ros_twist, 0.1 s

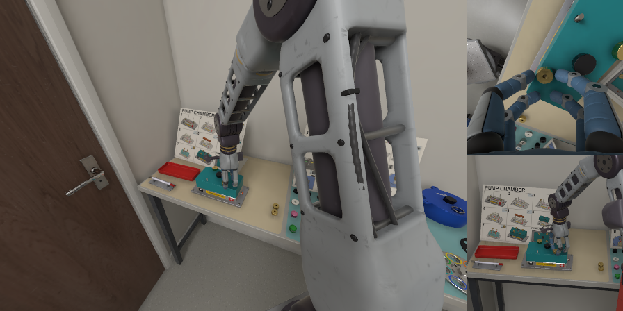R 763 27 100, 0 0 -100, 99 -15 0, 29, tips 19 -22 146, 18 23 146, -18 15 144, -18 -16 144. Base. Head -18 33. Camera 297 162 541, 80 -26 -54, -31 -95 0

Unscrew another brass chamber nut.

twist: {linear: {x: -0.030, y: 0.018, z: 0.002}, angular: {x: 0.00, y: -0.01, z: -2.19}}
gripper: {position: 0.030}
thumb: {thumb_x: 0.000, thumb_y: 0.000, thumb_z: 0.000}
index: {index_x: 0.000, index_y: 0.000, index_z: 0.000}
middle: {middle_x: 0.000, middle_y: 0.009, middle_z: 0.002}
ring: {ring_x: 0.000, ring_y: 0.000, ring_z: 0.000}
cmd_vel: {linear: {x: 0.000, y: 0.000}, angular: {z: 0.00}}
head: {pan: 0.00, tilt: 0.00}
